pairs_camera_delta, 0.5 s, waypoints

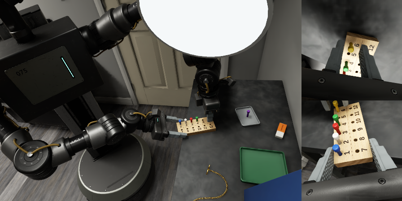R 120 107 778, 96 16 25, 7 69 -72, 60. L 221 56 763, 20 69 69, 7 70 -72, 28. Camera 654, -20 -69 -69

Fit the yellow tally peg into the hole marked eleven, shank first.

R: position x=+0 y=+0 z=+0 rotation rx=+0.1 ry=+0.0 rz=-0.1 grip=-11 | L: position x=+1 y=+2 z=+3 rotation rx=+0.0 ry=+0.0 rz=+0.0 grip=-28
